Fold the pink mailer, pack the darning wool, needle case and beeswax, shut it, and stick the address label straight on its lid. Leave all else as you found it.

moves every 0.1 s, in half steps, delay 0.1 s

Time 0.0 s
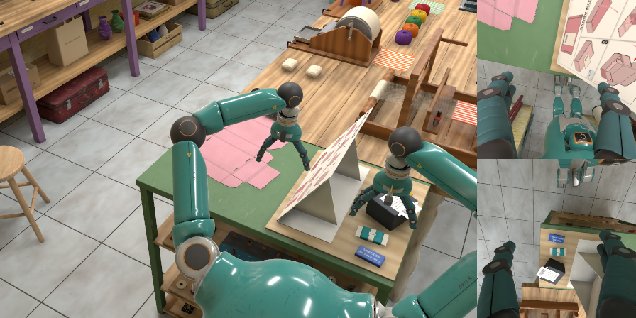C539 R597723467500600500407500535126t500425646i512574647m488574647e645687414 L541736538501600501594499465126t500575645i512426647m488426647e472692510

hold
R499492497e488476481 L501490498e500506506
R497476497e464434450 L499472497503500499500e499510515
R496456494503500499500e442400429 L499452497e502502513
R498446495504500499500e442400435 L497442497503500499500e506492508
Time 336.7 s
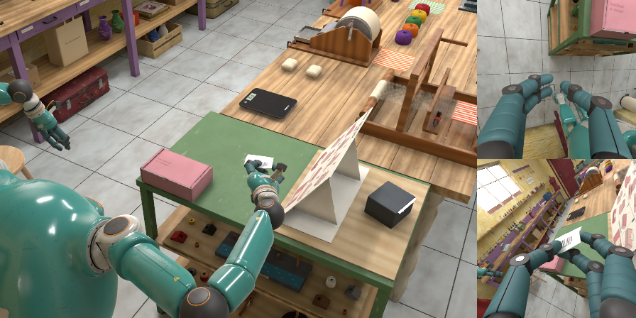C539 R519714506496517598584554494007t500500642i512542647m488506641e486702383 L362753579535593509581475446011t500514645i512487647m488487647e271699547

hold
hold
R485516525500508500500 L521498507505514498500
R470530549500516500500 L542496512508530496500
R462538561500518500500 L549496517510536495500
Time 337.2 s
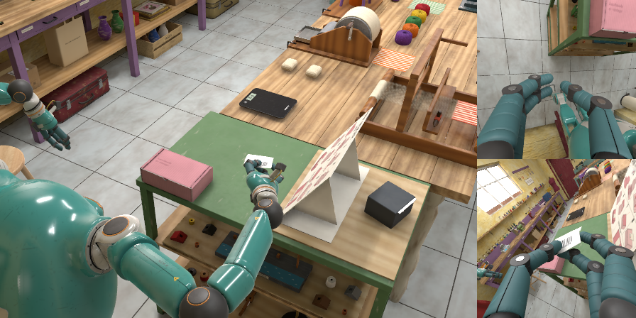C539 R517716510500517599583554491007t500500642i512542647m488506641e488701385 L365752580537593509576476440011t500514645i512487647m488487647e274696549

R465540560500518500500 L549496517510534495500
R463538557500520500500 L549496517510534495500
R464536555500520500500 L549494517511536493500
R465538558499520502500 L549494517511536493500
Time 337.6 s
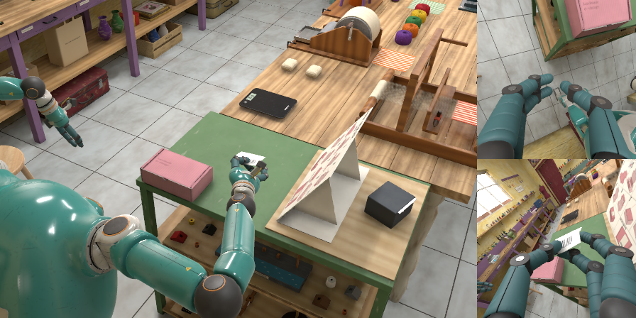C539 R510724523513517598581554479007t500500642i512542647m488506641e497700394 L376752583541591505557479421011t500514645i512487647m488487647e282691556

R466536556499518502500 L547496516511534493500
R476526540500514500500 L534498512508524496500
R485514525 L521498505505514498500
R490510516500506500500 L514496503505510498500
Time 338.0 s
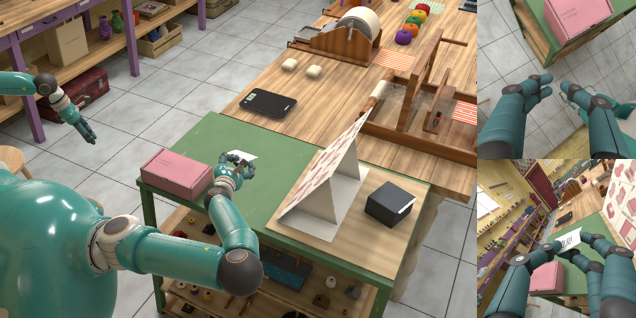C539 R504731533524517596578555470007t500500642i512542647m488506641e506700407 L385751586545589502538483409011t500514645i512487647m488487647e289689560

R489510513e517506529 L511498504503508497500
R488510515500504500500e514504528 L513500505503508499500e513490505
R488508517500504500500e511494536 L513500505503510499500
R490512516500506500500e508484539 L515498505503510499500
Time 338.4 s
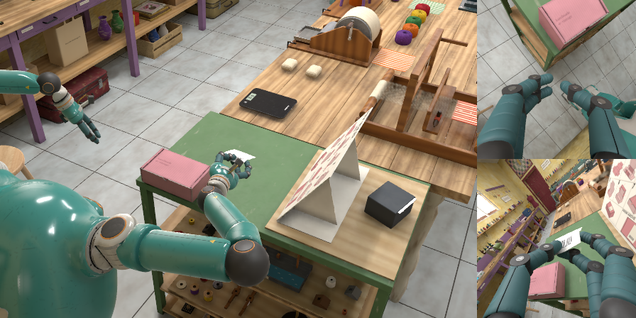C539 R502733536527517595577555468007t500500642i512542647m488506641e509700414 L388750587546589501532485406011t500514645i512487647m488487647e291687561

R481516525500508500500e508450575 L523496508505516498500
R469526540500512500500e502412630 L534498512508524496500
R462528550499514497500 L545496518510532495500
R456532553499512497500e489452655 L548498519510534495500
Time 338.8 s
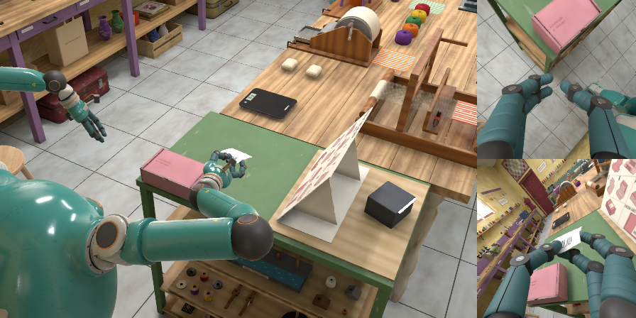C539 R496737544534517593575554463007t500500642i512542647m488506641e509686437 L395750589548588497514490401011t500514645i512487647m488487647e298686565

R450534548500510500500e492500639 L551494518510534495500
R445532542500508500500e494520621 L552494516511536493500
R440530539e493532606 L550494515511536493500
R436526537e484530594 L547496516510534495500e525504513
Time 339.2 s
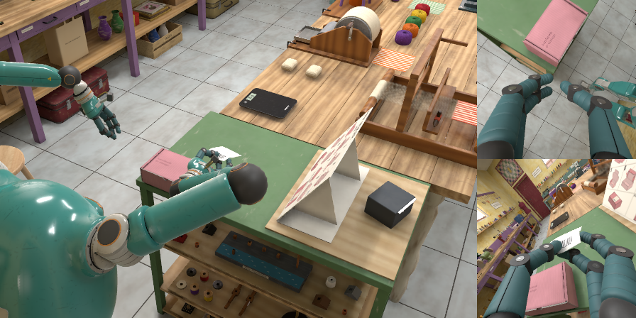C539 R487743553539517591573554458007t500500642i512542647m488506641e508689464 L405749592550586492490496401011t500514645i512487647m488487647e308687570

R437524535e478520590 L549494517512534496500
R435524535500498500500e467514588 L553492518512536496500
R438526533e460516586 L551498518510536495500
R436524533500498500500 L551496518511534493500
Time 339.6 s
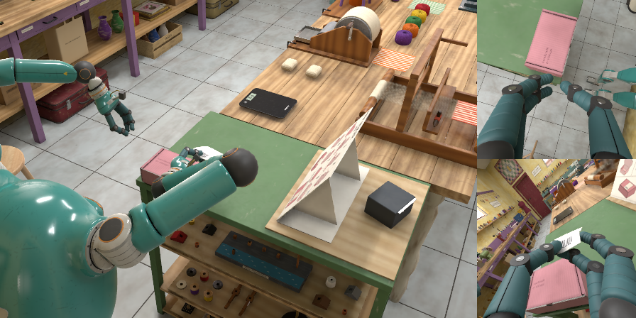C539 R473749561538517591573554459007t500500642i512542647m488506641e501693483 L416747595550586486465505407011t500514645i512487647m488487647e320689575

R436524533500496500500 L555498517511534493500
R436522533 L562500515511534493500
R443526529500498500500 L574508513510534495500
R454534522 L587516511510532495500
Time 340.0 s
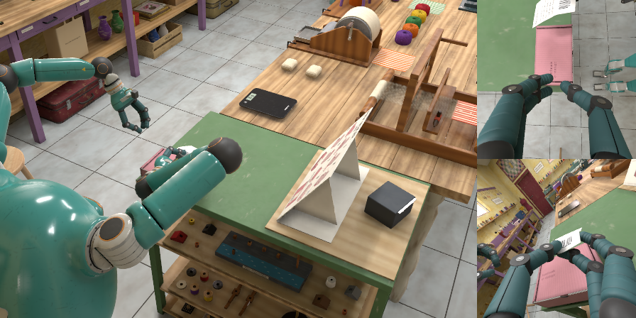C539 R459754568537517591574555460007t500500642i512542647m488506641e492698498 L428747598549585480442514419011t500514645i512487647m488487647e335694578

R469540517500498500500 L597526506508524496500
R479544512 L598536498505512498500
R487544506 L598542492
R493544502 L597546489503502499500e603534478
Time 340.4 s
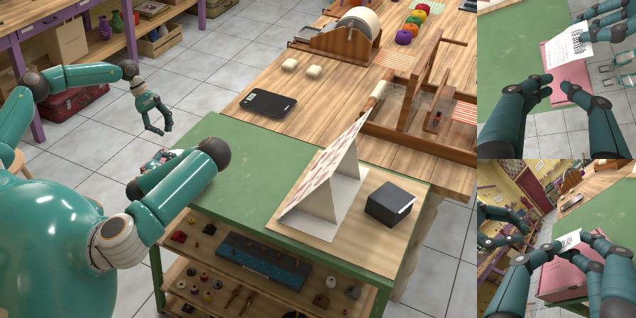C539 R452764572536517592574555461007t500500642i512542647m488506641e488707505 L452755598547585476431518430011t500514645i512487647m488487647e358702577

R500534500 L575536492
R502518501 L537516496
hold
hold
